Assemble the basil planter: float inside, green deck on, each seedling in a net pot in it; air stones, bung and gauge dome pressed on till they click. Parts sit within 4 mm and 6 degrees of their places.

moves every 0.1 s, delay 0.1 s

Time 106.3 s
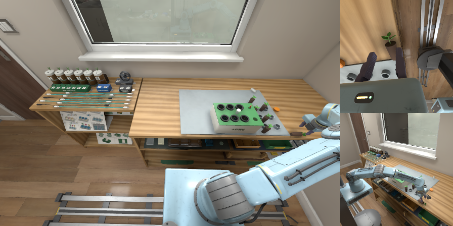C551 R713661340520598500499500400046e644585290

R500509499
R501515499500501499500
R501519500499502499500
R501518501
R502514502
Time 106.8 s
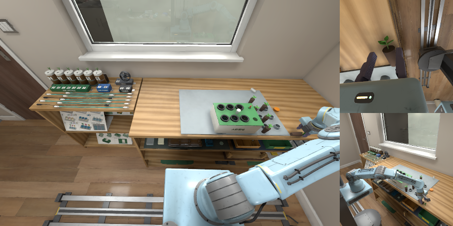C551 R713668340520598499497499400046e645588291

R502510500
R501506501
R500502501
hold
hold
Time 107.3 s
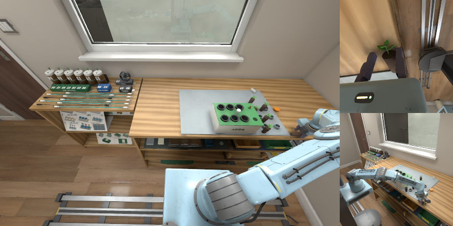C551 R714672341520598499497499400046e645592293

R500500499501500500479
hold
R500500500500500500500
R500500501
hold
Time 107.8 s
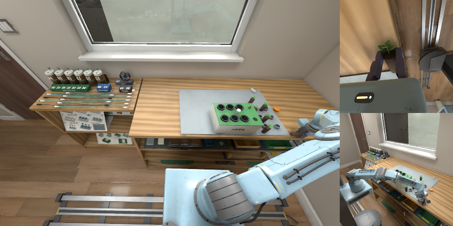C551 R714672340520598499497500400028e645592292

hold
R500494500500500500496
R500487500
R499474500
R497464501500500499500
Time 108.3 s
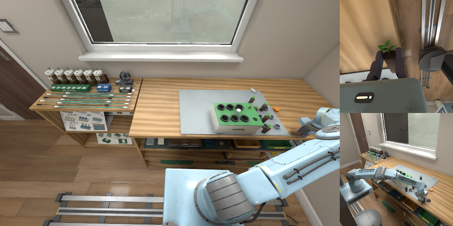C551 R714668340520598499497500400028e645590292

R487459504500500495500
R476460508499500491500
R465468511499500488500
R459479512499500486500e469451505
R455485514499499484500
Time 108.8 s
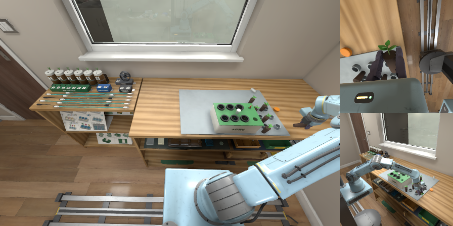C551 R699648345538593499497500400028e632563292

R453486514499500483500
R451486515500500483500
R451485515500500483500
R451485514499500483500e453477526
R451485515499501483500e457483523
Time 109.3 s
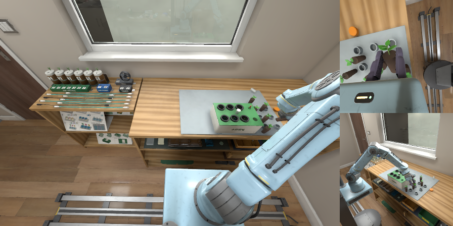C551 R676641352563578499498500400028e611547303

R452484515499501483500e459488522
R452484515499500482500e460491521
R452485515499500482500e462495521
R451484516500500482500e462498522
R451485515499501483500e463501522
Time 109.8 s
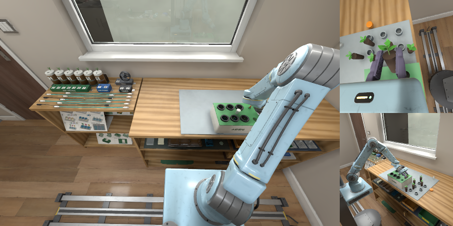C551 R649632360585553499499501400028e589540314

R451485515499501483500e463504522
R451485515499500482500
R450484515499500482500
R450484515499501482500
R450485516499501483500
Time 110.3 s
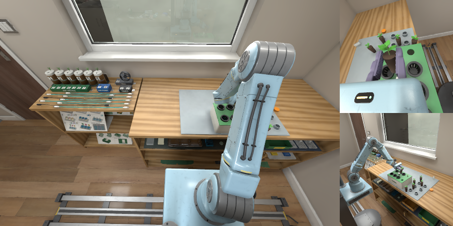C551 R621623368597523500500501400028e567542325

R450487516499500483500
R449489515499500482500e456519518
R455501513499500484500
R466516510499501488500
R479523507499501492500
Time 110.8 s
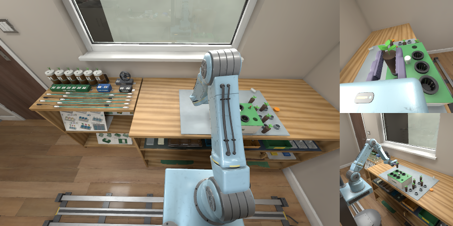C551 R595620376600493500500501400028e543551334

R490523503
R498517500500500499500
R499511500
hold
R500502500
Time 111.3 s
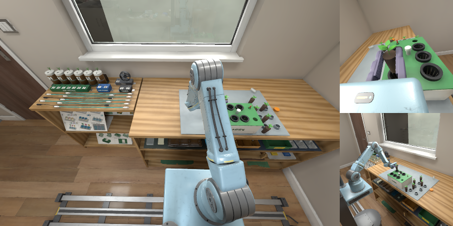C551 R591629377599488500500500400028e537562342

hold
hold
hold
R500505501
R500512502
R500520502e503516511
